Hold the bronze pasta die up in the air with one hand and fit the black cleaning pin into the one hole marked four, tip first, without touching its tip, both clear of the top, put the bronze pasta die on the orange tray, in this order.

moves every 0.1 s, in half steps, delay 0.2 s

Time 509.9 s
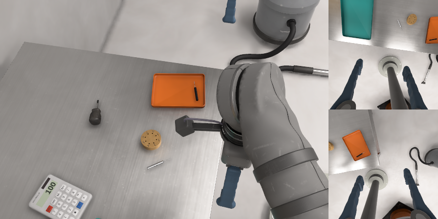C557 R540665437500600500525500597124e615612473 L526661312500600500525500597124e559611237

hold
R496504495 L497502503
R491508488500498500500 L495504509
R479520474500492500500 L486510518
R466532457500482500500 L478518530501500502500
R460540447500468500500 L467526541500500504500
R457542444500456500490 L460532550500498506500
R461540449500450500500 L454534557502498510500
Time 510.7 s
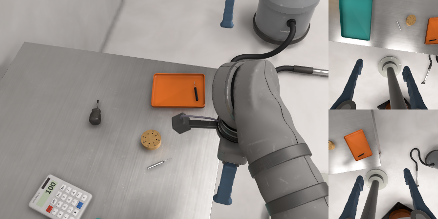C557 R537668434500600500522500598124e611614470 L524662315500600500526500597124e558611239

R462540453501446502487 L452536560503498514497
R465540456501446502500 L452538558502496516500
R468538457499444503488 L452540558503496518492
R469540460500444500500 L452540558504496520500
R470540462501444502488 L452540558504496522490e492546546
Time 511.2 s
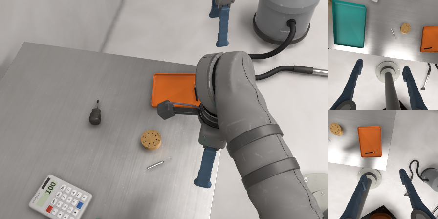C557 R529676423500600500487500599101e602621461 L515669326494600501524501597124e553616250

R473540463501446502500 L452542558504496522500
R473540465501446502487 L452544558504496522494
R474538467500446500500 L451544556505496524500
R477540468500444500488 L453546555505496524493
R478538470498444501500e486540460 L452546553506496526500
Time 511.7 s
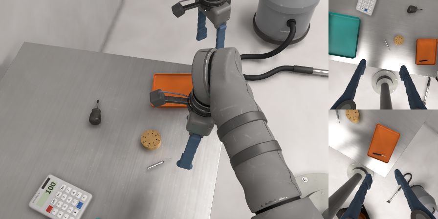C557 R523685415500600500449500586064e597628453 L505678338480598502521502598105e551625261

R479540474499444503488 L455548554506496526493
R480540476501446502500 L455550550507496528500
R482540475501446502496 L457552549507496528496
R483540479501446502500 L458556547505494530500
R486540480501444502500 L459556544505494530500
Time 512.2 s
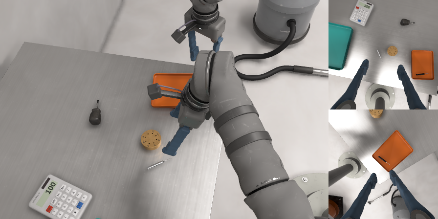C557 R518693409501600500419501558040e593636444 L495688349464593504517502598091e551633270

R486540482501444502500 L464558540508494531500
R487540484501444502500 L466556535508496531500
R488542485500444500500 L470560529507496529500
R489546487500444500500 L475564525506498526500
R491554488500452500500 L479562519505498517500
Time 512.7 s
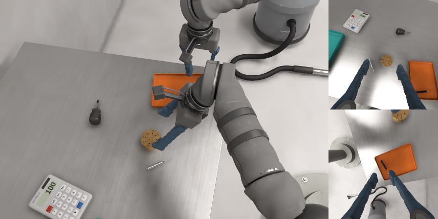C557 R515701405500600500402500522036e592641437 L487700358446584505513502599087e553643277

R492560490501466502500 L485554510504500511500
R494556491501480502500 L492540507
R498542494 L494524502
R499524498 L498512501
hold
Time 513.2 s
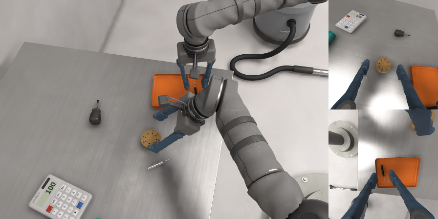C557 R513713403501600500400501491036e591646431 L483712362436577507511500599087e556650281

hold
hold
R500502500500500500480 L500502500500500500492
R500508500 L494506500
R501516502 L488512503
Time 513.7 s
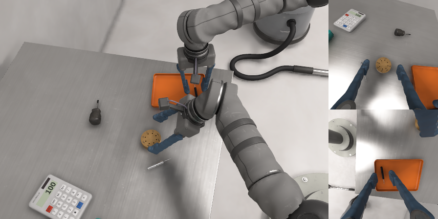C557 R513716402500600500401500490036e591647430 L482713362436577507511500599087e557651281

R501530502500502500500 L481526505
R499540503 L477538507e502502527
R501542502 L478544504
R500534500 L482538503
R501524502 L492528501500500500500
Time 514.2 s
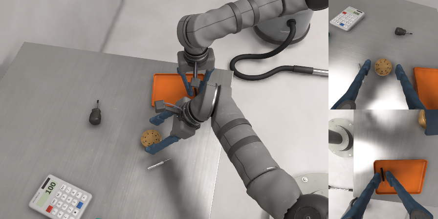C557 R513720403500600500400500490016e592649429 L480717362436577507511500599079e557651284

R500514500 L496518501
hold
R500506500 L500504500
L500502500
R500506500500502500492
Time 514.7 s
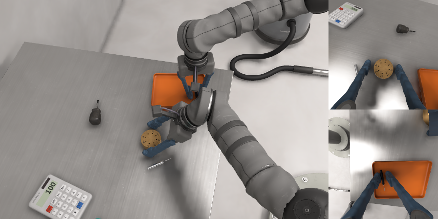C557 R513724403500600500400500490016e592650428 L478723363436577507511500599079e558653287

R500504500500502500492
R501504502500500500492
hold
hold
R500504500500500500503
R500504500500500500497 L500500500500500500460
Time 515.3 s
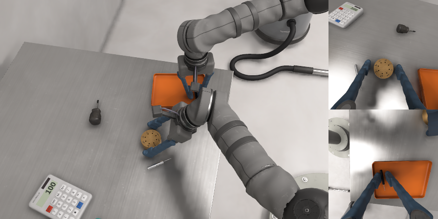C557 R513725403500600500400500490007e592650428 L478723363436577507511500599079e558653287

R500504500500502500497 L500500500500500500460
L500500500500500500460
L500500500500500500460
L497500499500500500460
L498500501500500500490
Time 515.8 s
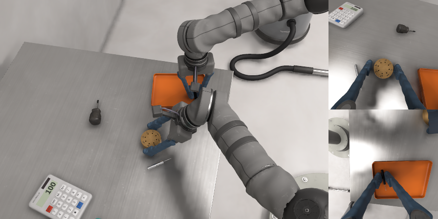C557 R513725403500600500400500491009e592650428 L478723363436577507511500599059e558653287

L498500501500500500490
L500500500500500500490
hold
R500504500500500500505
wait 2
R503504501500500500497
hold
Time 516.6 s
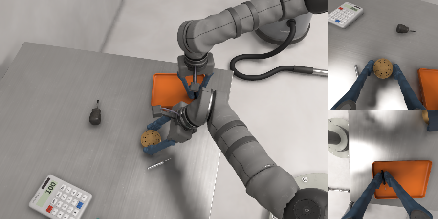C557 R513724403500600500400500491011e592650428 L478723363436577507511500599059e558653287

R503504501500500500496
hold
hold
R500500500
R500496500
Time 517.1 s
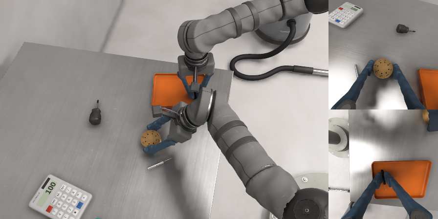C557 R513725403500600500400500491006e592650428 L478723363436577507511500599059e558653287

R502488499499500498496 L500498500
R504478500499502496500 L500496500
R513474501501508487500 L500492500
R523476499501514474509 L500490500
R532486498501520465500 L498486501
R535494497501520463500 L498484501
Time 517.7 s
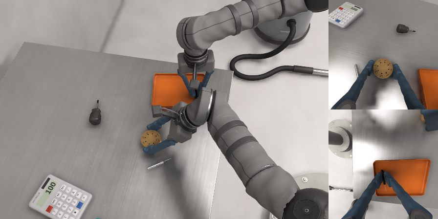C557 R514722403504600500400504493006e592649428 L478723363436577507511500599059e558653287

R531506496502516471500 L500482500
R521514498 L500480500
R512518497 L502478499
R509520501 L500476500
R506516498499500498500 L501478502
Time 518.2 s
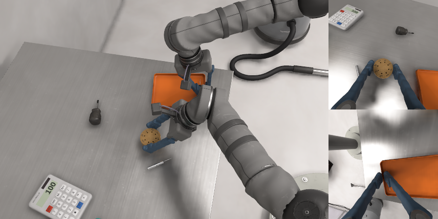C557 R520722402523597499403523505005e586644417 L478720363436577507511500599059e557652286

R500500500500500500500 L500498500
hold
hold
hold
hold
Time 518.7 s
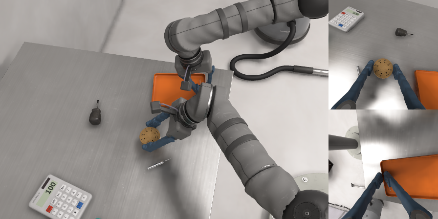C557 R520722402523597499403524505005e586644417 L477718362436577507511500599059e557651285

hold
R500500500
R500494500
R500490500
R500490500
R500492500500500500495
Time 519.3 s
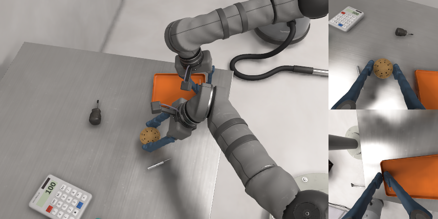C557 R520722402524597499403524505005e586644417 L477718363436577507511500599059e557651285

hold
R500494500
R500494500
R500494500
R500494500
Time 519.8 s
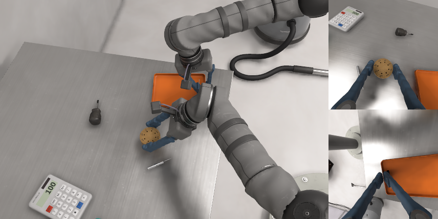C557 R520720402524597499403524505000e586644418 L477718363436577507511500599059e557651285

R500494500
hold
hold
hold
R493500505500500506516
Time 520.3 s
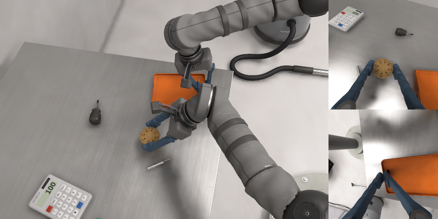C557 R520719402524597499403524505000e586644418 L477718363436577507511500599059e557651285

R487500510501500513500
R479502513501500523500
R477504513501500530500
R479508513502500532500
R482510509500500528500
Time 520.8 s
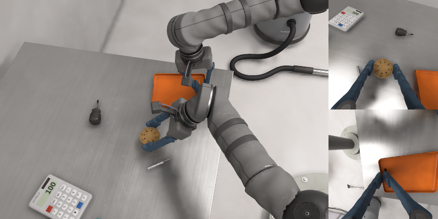C557 R518719404515599499401515505013e588645422 L477718363436577507511500599059e557651285

R489514504499500520500
R494516502
R498516501
R498514501
R496510500
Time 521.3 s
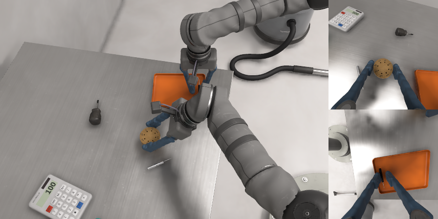C557 R515721405500600500400500505016e594651432 L477718363436577507511500599059e557651285

R494508500
R492506501
R490506502
R492506501
R494506500
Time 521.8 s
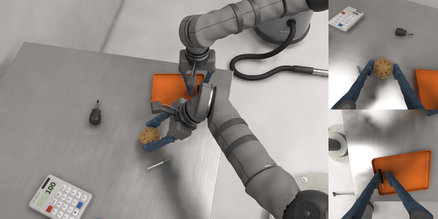C557 R514723405500600499400500505016e594651431 L478718363436577507511500599059e557651285

R498504501
R502504499
hold
hold
hold
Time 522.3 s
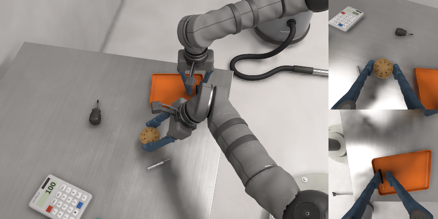C557 R513723405500600499400500505016e593650429 L478718363436577507511500599059e557651285

R500498500
R500492500
R498492501
R494496500
R492502501
R489502500
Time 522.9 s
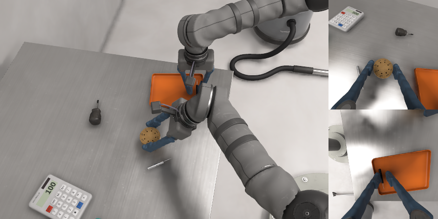C557 R513723405500600500400500505016e593650430 L477718363436577507511500599059e557651285

R487500501
R486502501
R483502500
R483502500
R486502501
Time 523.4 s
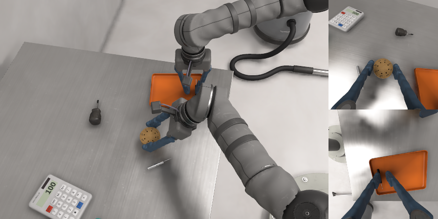C557 R511722406500600499400500505016e591649427 L478718363436577507511500599059e557651285

R487502501
R492496501
R496492500
R506488500
R517490500
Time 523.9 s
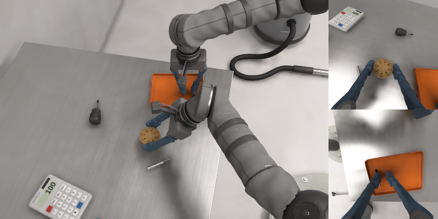C557 R508722406500600499400500505016e589647423 L477718363436577507511500599059e557651285

R526496501
R530502499
R522504500
hold
hold
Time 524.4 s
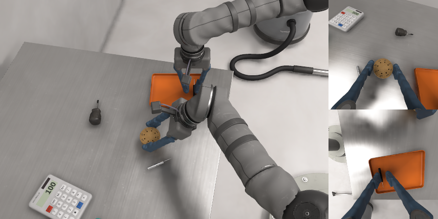C557 R511721406499600500400499505016e592649428 L477718363436577507511500599059e557651285

hold
R501504497501498497500
R502508495501496497500
R502514495
R503518497500496500500
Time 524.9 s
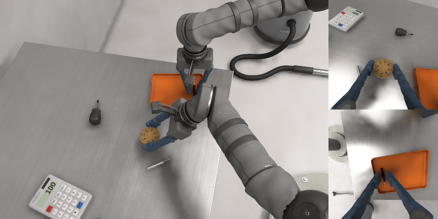C557 R512722405500600500400500504016e592650429 L478718363436577507511500599059e557651285

R502516499
R502512499
R500506500
hold
hold
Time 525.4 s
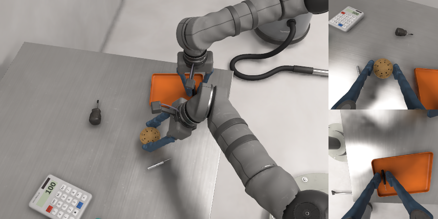C557 R513724405500600500400500502016e592651428 L478718363436577507511500599059e557651285

R500504500500500500492
R500504500500500500492
R500504500500500500492
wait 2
R500502500500500500503
hold
R500504500500500500497
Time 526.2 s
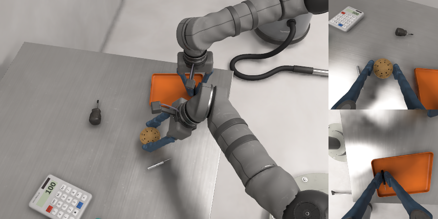C557 R513724405500600500400500502009e592651428 L478718363436577507511500599059e557651285

hold
hold
hold
hold
hold
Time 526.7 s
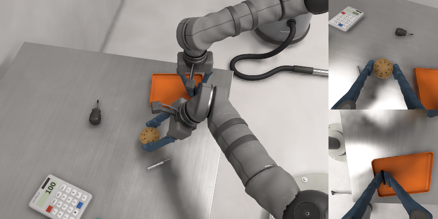C557 R513725405500600500400500502006e592651428 L478718363436577507511500599059e557651285

hold
R500502500500500500505
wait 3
R500502500500500500505
R502504499500500500497
hold
R502504499500500500496
hold
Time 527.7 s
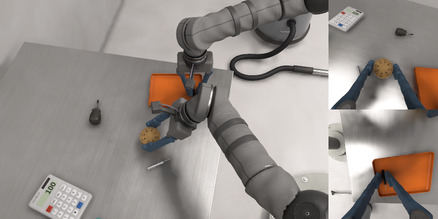C557 R512724405500600500400500502011e592651428 L478718363436577507511500599059e557651285

hold
R501502502500500500508
R501500502
hold
R500504500
R500504500500500500495
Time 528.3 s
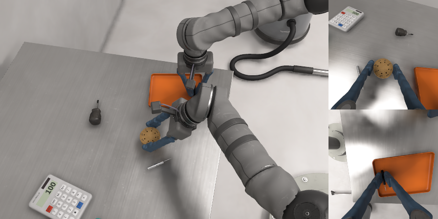C557 R513724405500600500400500502009e592651428 L478718363436577507511500599059e557651285

hold
R500504500500500500495
hold
hold
hold
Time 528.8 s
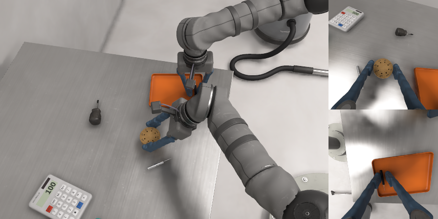C557 R513724405500600500400500502011e592651428 L478718363436577507511500599059e557651285

hold
R500504500500500500497
hold
hold
hold
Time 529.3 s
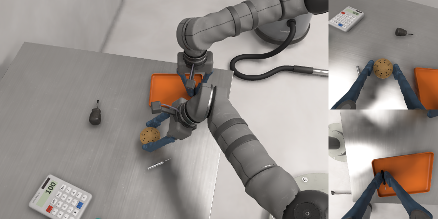C557 R512725405500600500400500502006e592651428 L478718363436577507511500599059e557651285

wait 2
R502502499500500500508
R502500499
hold
R501502502
R501504502
R501504502500500500496
hold
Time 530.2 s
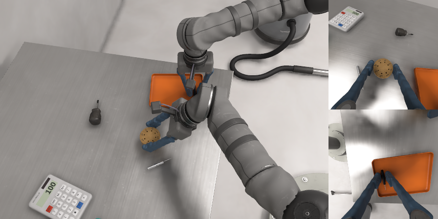C557 R513724405500600500400500502014e592651428 L478718363436577507511500599059e557651285

R501504502502500499495
hold
hold
hold
hold
R500502500500500500497
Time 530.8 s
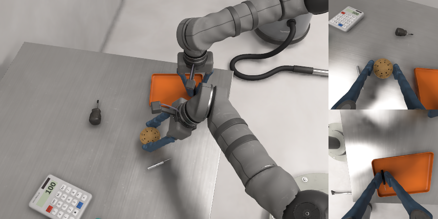C557 R513725405500600500400500502008e592651428 L478718363436577507511500599059e557651285

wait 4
R500502500
hold
hold
R500502500500500500508
R500500500
hold
R500502500500500500504
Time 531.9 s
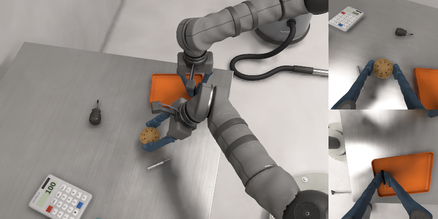C557 R513725405500600500400500502006e592651428 L478718363436577507511500599059e557651285

hold
R500504500500500500495
hold
hold
hold
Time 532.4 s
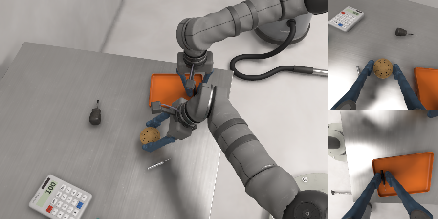C557 R513724405500600500400500502014e592651428 L478718363436577507511500599059e557651285

R500502500500500500497
hold
hold
hold
hold
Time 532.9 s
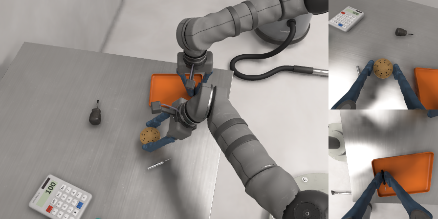C557 R512725405500600500400500502006e592651428 L477718363436577507511500599059e557651285

hold
R502502499500500500508
R502500499
hold
R501504502
R501504502500500500495
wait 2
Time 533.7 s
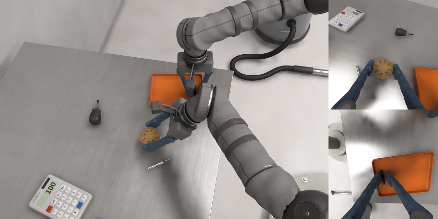C557 R513724405500600500400500502014e592651428 L478718363436577507511500599059e557651285

hold
hold
hold
R500502500500500500497
hold
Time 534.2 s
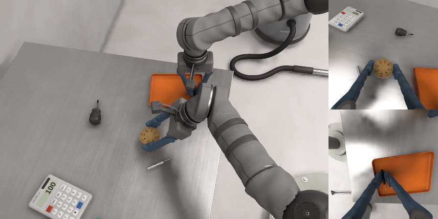C557 R513725405500600500400500502008e592651428 L478718363436577507511500599059e557651285

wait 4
R500502500500500500508
R500500500
hold
R500504500
R500504500500500500495
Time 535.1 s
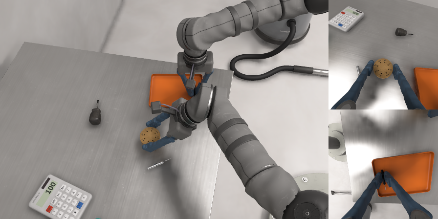C557 R513724405500600500400500502010e592651428 L478718363436577507511500599059e557651285

hold
hold
hold
hold
hold
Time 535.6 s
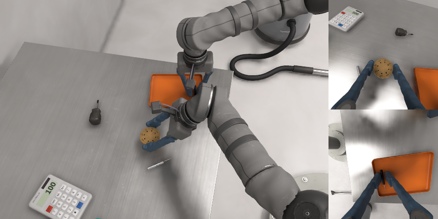C557 R513724405500600500400500502014e592651428 L478718363436577507511500599059e557651285

hold
R500502500500500500497
hold
hold
hold
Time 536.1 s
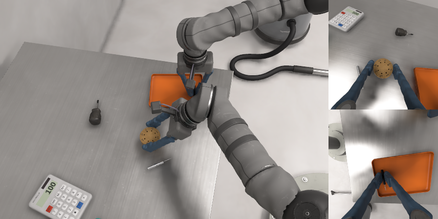C557 R512725405500600500400500502006e592651428 L478718363436577507511500599059e557651285

hold
hold
R502502499500500500504
hold
hold
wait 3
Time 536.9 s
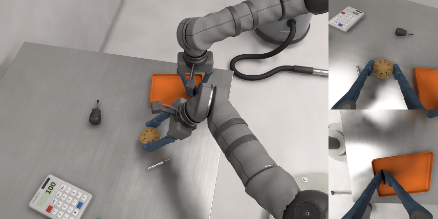C557 R513724405500600500400500502010e592651428 L478718363436577507511500599059e557651285

hold
hold
R500504500500500500497
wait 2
R500504500500500500505
hold
R500502500500500500510
hold
R501504502499500498497
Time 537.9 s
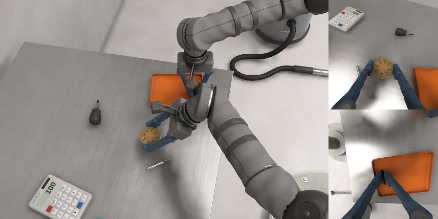C557 R513725405500600500400500502007e592651428 L478718363436577507511500599059e557651285

hold
hold
hold
hold
hold
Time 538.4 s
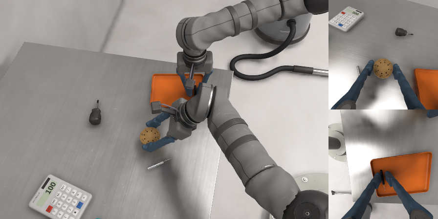C557 R512725405501600500400501502007e592651427 L478718363436577507511500599059e557651285

hold
hold
R500500500
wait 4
R504486500500500496500
R511474500499502487500
R529470497499502475500
R546480497499504466500
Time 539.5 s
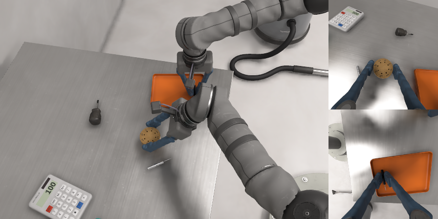C557 R513724405501600500400501502007e592650427 L477718363436577507511500599059e557651285

R542496498499504466500
R530508499500504472500
R514514499
R508512499
R504512500
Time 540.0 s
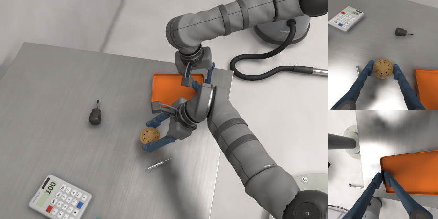C557 R519721405521598499402521504007e587645420 L478718363436577507511500599059e557651285

R504516500
R504520500
R504522500
hold
hold
